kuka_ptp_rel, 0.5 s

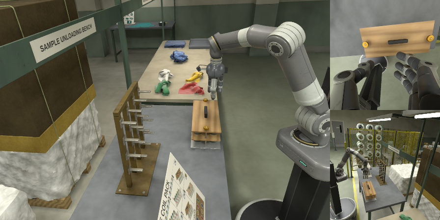R joints 6 28 -71 100 3 85 15, 306 -439 319, 0 -1 -100, -55 -84 1, 56, tips 0 -41 176, 30 38 178, 0 39 178, -30 39 178. Torso joints 760. Base. Camera 895 624 902, -23 -84 -50, -95 29 -5

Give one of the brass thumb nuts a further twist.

PTP_REL {A1 1.40, A2 -8.71, A3 14.97, A4 5.11, A5 -7.39, A6 -8.74, A7 -39.44}
GRIP(57.0)
